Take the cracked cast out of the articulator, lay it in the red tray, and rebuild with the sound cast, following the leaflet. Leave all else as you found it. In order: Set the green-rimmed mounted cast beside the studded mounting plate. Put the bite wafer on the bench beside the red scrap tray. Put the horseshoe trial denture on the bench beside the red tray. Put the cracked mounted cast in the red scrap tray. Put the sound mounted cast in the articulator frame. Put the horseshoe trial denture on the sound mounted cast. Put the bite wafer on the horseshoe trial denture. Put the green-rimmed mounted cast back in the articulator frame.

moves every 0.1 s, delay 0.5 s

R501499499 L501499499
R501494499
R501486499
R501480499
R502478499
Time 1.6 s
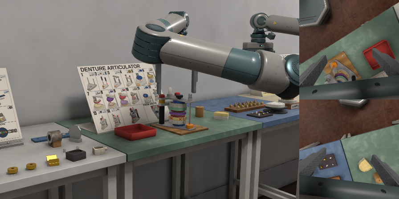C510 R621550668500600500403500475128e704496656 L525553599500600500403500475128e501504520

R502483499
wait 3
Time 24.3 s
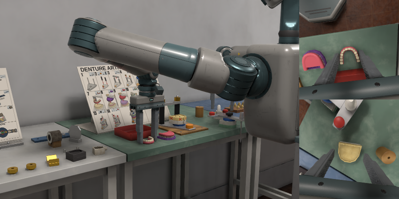C510 R588587690500600500409500542082e673519692 L498598587500600500421500438055e456501519

L500491500
L501482501
L505469505
L509460512
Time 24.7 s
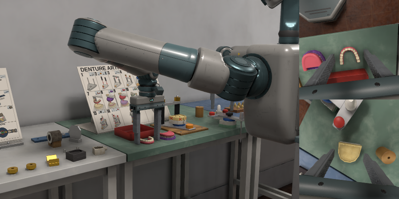C510 R588587690500600500409500542082e673519692 L498598587500600500421500438082e456501519

L516458524e510473523
L523461536e514471539
L528471546e517474553
L532480551e519480560
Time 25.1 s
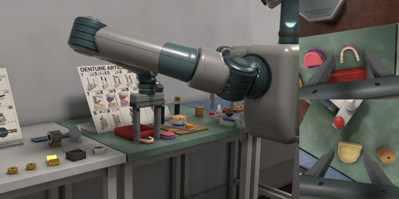C510 R588587690500600500409500542082e673519692 L498594587500600500421500438082e456500519

L534490553e521487563
L535495554e523493564
L535499554e525497562
L535501554e526500560
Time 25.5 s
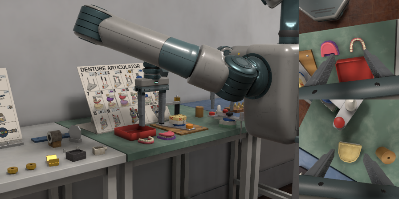C510 R588587690500600500409500542082e673519692 L502582594500600500421500438082e459491524

L534504553e527504557
L532504551e528506553
L528506544e526508546
L523506537e522508537
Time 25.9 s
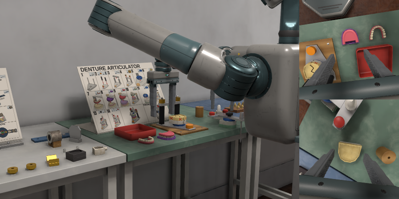C510 R588588691500600500409500542082e673519692 L514577614500600499421499438082e467485546

L517507527
L512507518
L506505509
hold
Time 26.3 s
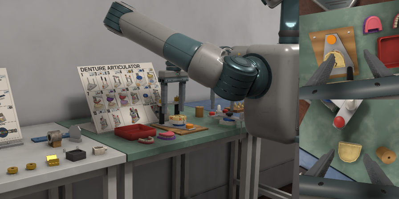C510 R588588691500600500409500542082e673519692 L526579633500600499421499438082e476485566

L500500500
hold
hold
R500509499500501500500 L500509499
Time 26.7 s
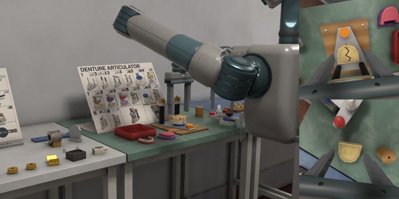C510 R588587691500600500409500542082e673519692 L532581642500600499421499438082e483488577

R500518499 L500518499
R500524499 L500524498
R500522499500501500500 L500522499
R500514499 L500515498
hold
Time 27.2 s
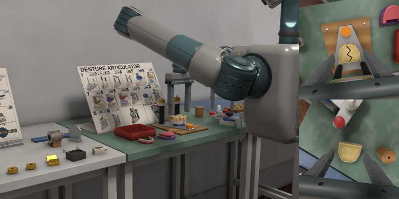C510 R588588691500600500409500542082e673519692 L532582643500600500421500438082e484488578

hold
R500499498500500500460 L500499499501500500460
R500499498500500500460 L500499499501500500460
R500499499500500500460 L500499499501500500460
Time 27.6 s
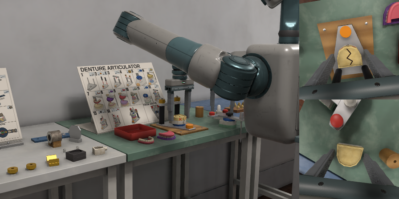C510 R588595691500600500410500543082e673523692 L532589643500600499421500438082e483492579

R500499499500500500490 L500499499500500500490
R500497499500500500490 L500498499500500500490
R498491498500500500490 L500494499500500500490
R495484495500502500500 L499488498
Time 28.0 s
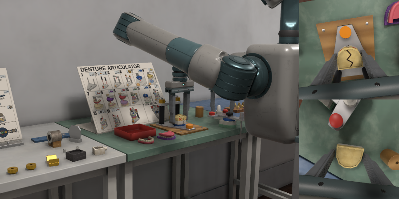C510 R588596691500600500410500544066e673523692 L532591643500600500421500438066e483493580

R483478487501514500500 L493483494e496492491
R471477479501529500500e469485503 L485481487e491490483
R459479471500540500500e456485503 L471483478e481492471
R452482465500545500500e448485502 L459487470e474495461
R450486462500547500500e444488500 L451491465e470499454
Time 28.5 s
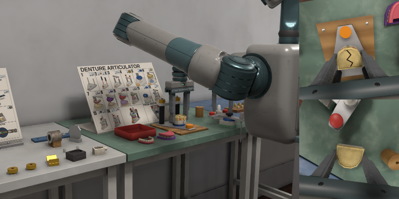C510 R588596691500600499410500544066e673523692 L532590643500600500421500438066e483493580

R449488460500548500500e442489498 L448493462e470501450
R451491458500548501500e442490495 L448494461e471504448
R452493456500548501500e441490492 L447495461e473506448
R453495455500548501500 L448498462e476508449
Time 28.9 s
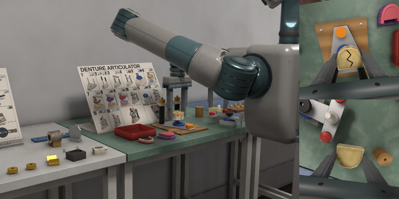C510 R582590687500600500421500561066e664519693 L529586641500600500421500438066e480490574

R453496455500548501500 L450498464e479509451
R454498455500548500500 L456500467e484510458
R456499456500548500500 L463502472e487510464
R461501460500548500500 L473504479e491509475
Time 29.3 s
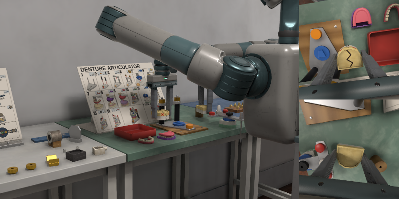C510 R563585672500600500471500596066e645514692 L510582628500600501421501438066e469489557

R467503466500545501500 L482505486e494508485
R477506475500535501500 L491504492e497505494
R485508483500523501500
R492507490500512501500
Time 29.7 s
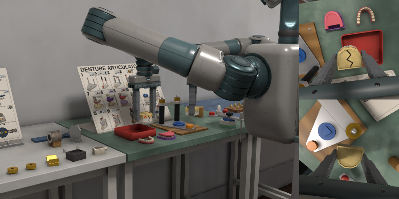C510 R546584657500600500527500596066e625511688 L493582615500600500421501438066e462492539

R497505495
hold
hold
hold
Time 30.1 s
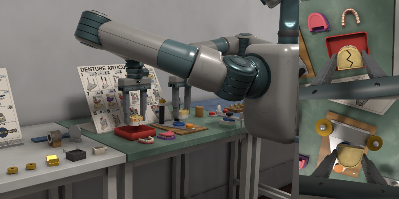C510 R534585645500600500572500569066e610509682 L485584609500600500421500438066e459495531

hold
hold
R502498500 L502498501
R503498501 L503498501
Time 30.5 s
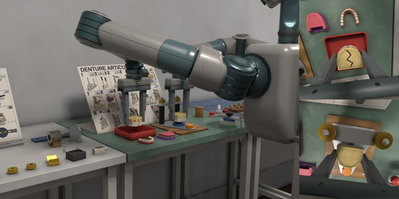C510 R531588642500600500579500561066e607510681 L485585609500600500421500438066e459495531

hold
hold
L502498500
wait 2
L501505501
L501512502
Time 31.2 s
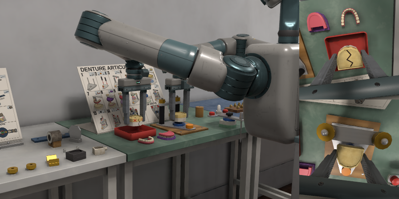C510 R532588643500600500579500561066e607510681 L485584610500600500421500438066e459494532

L501520502
L501523503
L502522502
L502517502500500500510
L502509500500500500509
L501502500
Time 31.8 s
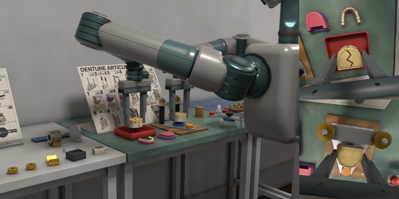C510 R532588643500600500579500561066e607510681 L485587610500600500421500438066e459495532

R502500500 L501492500
R502501500 L501482499e503490498
R502502500 L503468497e504483493
R502503499 L506459491500500500507e504480488
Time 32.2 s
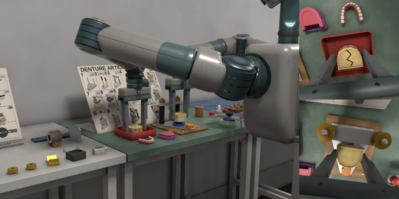C510 R532588643500600500579500561066e607510681 L485594611500600500421500438076e458500535

R502504499 L513462478e502482479
R502505499 L519473465e500487472
R501504500 L524494456e497497469
R501502500 L524511454e495506472
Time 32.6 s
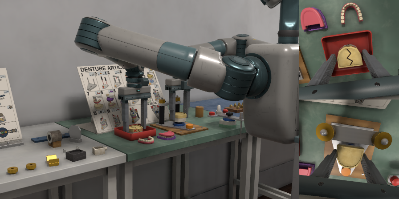C510 R532588643500600500579500561066e607510681 L485592611500600500421500438075e458499535

R501501500 L522521459e494511478
L518522466
L514520476
L510516485
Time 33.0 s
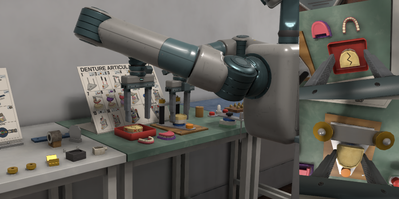C510 R532590643500600500579500562066e607511681 L489580603500600501421500438082e459492527

L506510493
hold
hold
hold
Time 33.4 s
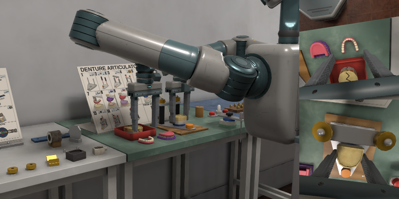C510 R532591643500600500579500561066e607512682 L496587590500600500421500438082e458495518

L501499499
hold
hold
L501506500
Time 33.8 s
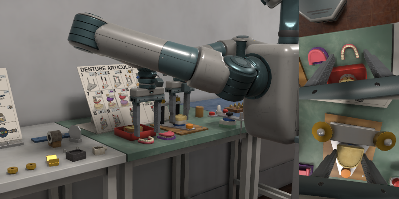C510 R532591643500600500579500562066e607512682 L498591587500600500421500438082e457497517

L501514500
L501518500
L501517500
L502511500
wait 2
R501500500500500500516 L501499499500500500460
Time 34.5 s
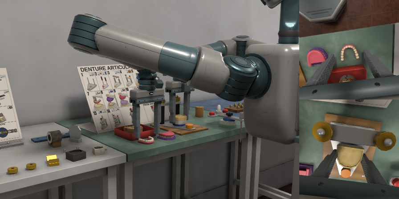C510 R532591643500600500579500562066e607512682 L498593587500600500421500438082e456498518

L501499499500500500460
L501499500500500500460
L501499500500500500490
R502497500 L502498500500500500490
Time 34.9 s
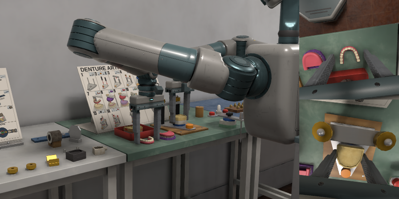C510 R532591643500600500579500562066e607512682 L497597587500600500421500438082e456501519

R502490500500499500500 L502498500500500500490
R502480500500494500500
R504470500500479500500 L501499500
R508465500500462500500
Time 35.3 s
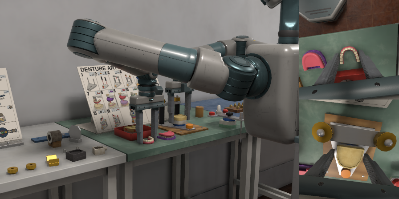C510 R532591643500600500579500562082e607512681 L497598587500600500421500438055e456501519

R517467500500450500500
R525472501500444500500 L501498500
R533481502500443500500 L502490500
R538490503500443500500 L504481503e504488503
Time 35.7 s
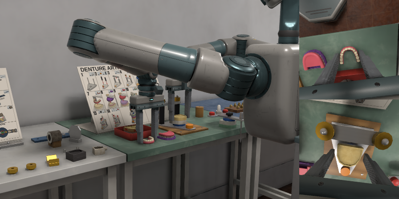C510 R532588643500600500578500563082e608511681 L498597587501600500421500438055e456501519

R541497503500443500500 L510472514e507480514
R542501503500444499500 L518468527
R541502503500444499500e533509512 L526470541
R541503503500444499500e533510511 L532476551
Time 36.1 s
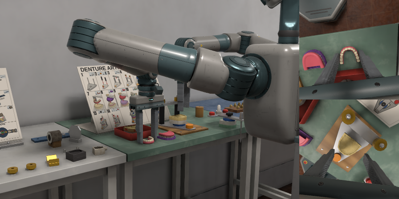C510 R538577643500600500529500596082e612507683 L497597587501600500421500438055e456501519

R541502503500443500500e535510510 L535482556
R542502502500443499500e534512509 L537487557
R541502502500443499500e535511508 L537489558
R541502502500443499500e536512507 L537492558
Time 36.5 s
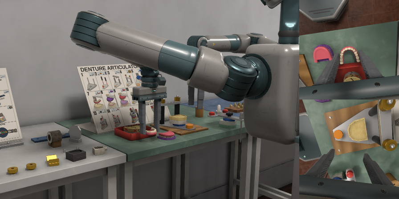C510 R549575644499600500471500596082e623509687 L500590591501600500421500438055e458496522

R541502502500443499500e537512506 L536493558
R541503502500443499500e537513505 L535495556
R540505502500443499500e538513504 L533497551
R538506502500446499500 L528499544
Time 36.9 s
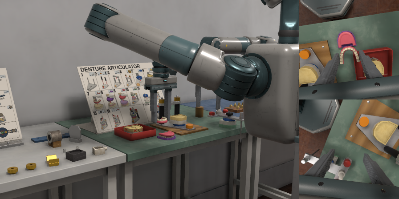C510 R565577645499600500413499549082e635512691 L512583611500600499421500438055e464489544

R531509501500458499500 L522502533
R521510500500473499500 L515504523
R511508499500487500500 L508505513
L503505505
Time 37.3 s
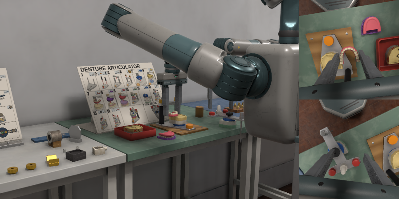C510 R579578646499600500401499484082e648516693 L525580631500600499421500438055e475487564

hold
hold
hold
hold
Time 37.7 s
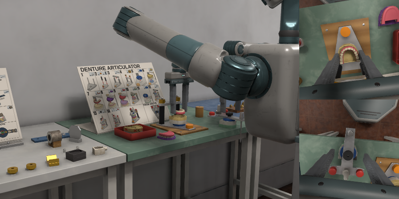C510 R589581647500600500419500441082e659520693 L532581643500600499421500438055e483489577

hold
R499499498 L499499498
R498499498
L499499497
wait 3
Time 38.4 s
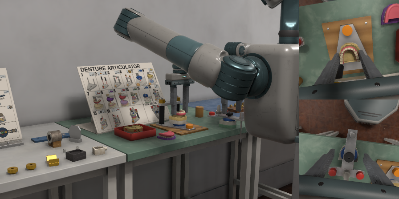C510 R589582647500600500420500439082e660521693 L532583644500600500421500438055e483490579

L499500499
L498501499
L498503499
L499504499
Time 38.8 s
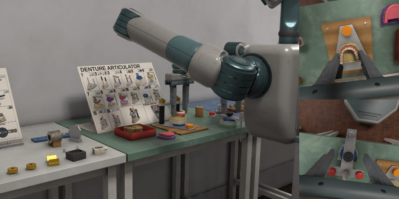C510 R589582647500600500420500439082e659521693 L532583643500600500421500438055e483490578

L500504499501500501500
L501504499
L501503498
L500502498
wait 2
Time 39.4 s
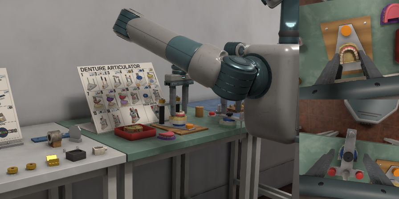C510 R589582647500600500420500439082e659521693 L532584643501600500421500438055e483490578

L500500499500500500527
hold
hold
L500500499
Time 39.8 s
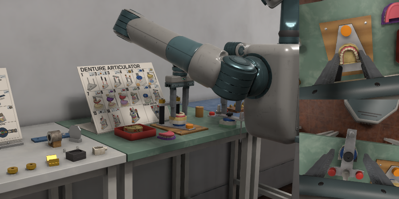C510 R589582647500600500420500439082e659521693 L532585643500600500421500438055e483491579

hold
hold
L500494499
L500486498
L498474495e500486491
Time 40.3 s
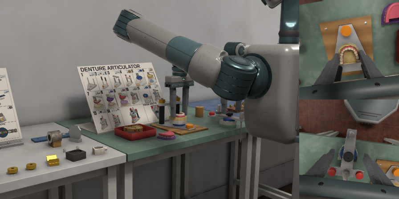C510 R589582647500600500420500439082e659521693 L532585643500600500421500438070e483491579

L496462487e497479483
L491463474e490478472
L486475457e481484462
L482495445e474494456
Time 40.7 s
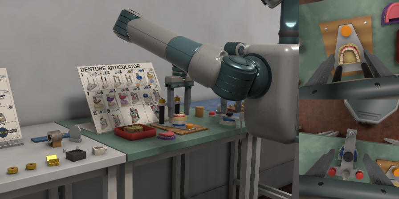C510 R589582647500600500420500439082e659521693 L532585643500600500421500438082e483491579

L481512440e471503455
L481523441e471510458
L482529442e473515461
L484529448e475517464
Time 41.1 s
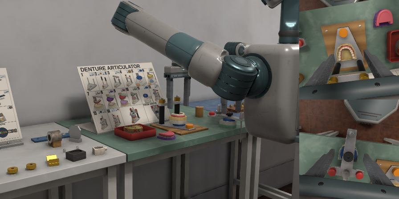C510 R589582647499600500420500439082e659521693 L530574638500600501421500438082e482484573

L486528454e480517469
L489524465e485515477
L493520476
L496514485
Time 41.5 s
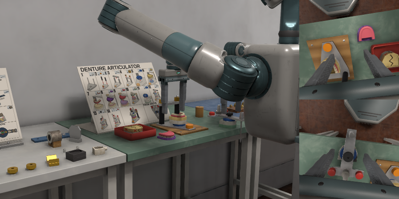C510 R589582647500600500420500439082e660521693 L523577619500600501421500438082e473483558

hold
hold
hold
hold
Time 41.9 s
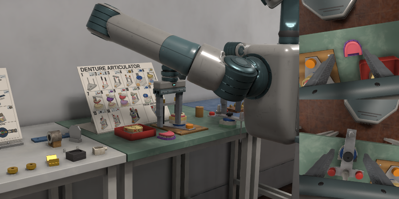C510 R589582647500600500420500439082e660521693 L519587604500600501421501438082e465488546

hold
hold
L500499500
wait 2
L501500500
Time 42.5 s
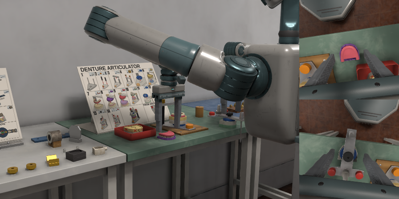C510 R589582647500600500420500439082e659521693 L518590602500600500421500438082e464491544

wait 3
L500508499
L500517498
L501523498
L501521499
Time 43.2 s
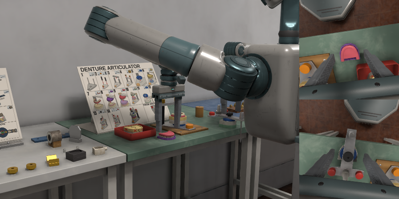C510 R589582647500600500420500439082e659521693 L518590602500600500421500438082e464491544

L501514499
hold
hold
L500499499500500500460
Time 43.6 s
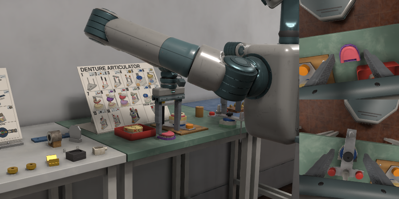C510 R589582647500600500420500439082e659521693 L518593602500600500421500438082e463492545

L500499499500500500460
L500499500500500500460
L500499500500500500490
L501498499500500500490
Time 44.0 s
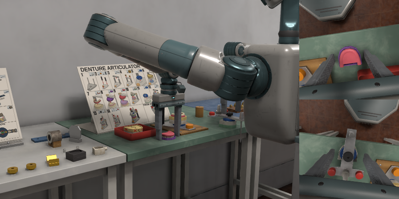C510 R589582647500600500420500439082e659521693 L518598602500600500421500438082e463496547

L501491499500500500490
L501482500
L502470506e505482497
L505462513e510476502
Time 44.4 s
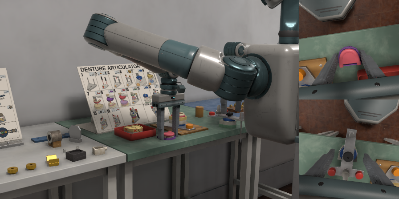C510 R589582647500600500420500439082e659521693 L518598602500600500421500438062e463496547

L510459526
L515463538
L519472549
L521480555
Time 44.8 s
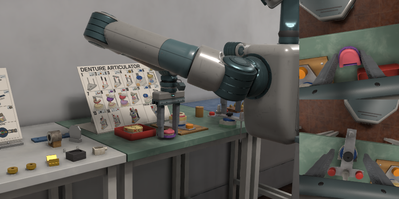C510 R589582647500600500420500439082e659521693 L518595602500600500421500438062e463495546

L521487556e526497548
L520492555501501500500e527500546
L518496550
L516499542
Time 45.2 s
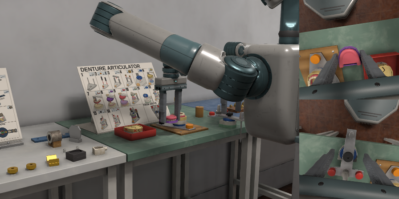C510 R589582647500600500420500439082e659521693 L521582612500600500421500438062e467487550

L512502532
L508505522
L504506512
L502505505
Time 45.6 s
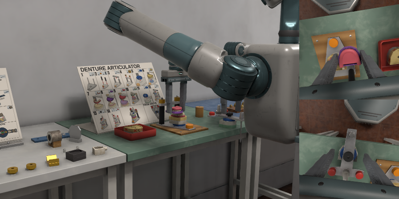C510 R589582647500600500420500439082e659521693 L528578631500600499421499439062e476485566

hold
hold
hold
hold
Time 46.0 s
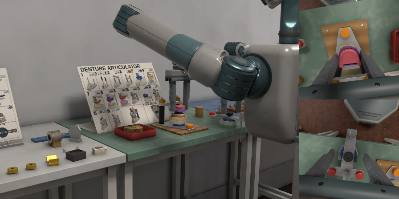C510 R589582647500600500420500439082e659521693 L532579642500600499421500439062e483487576

hold
L499499498
L499499497
hold
L500499498
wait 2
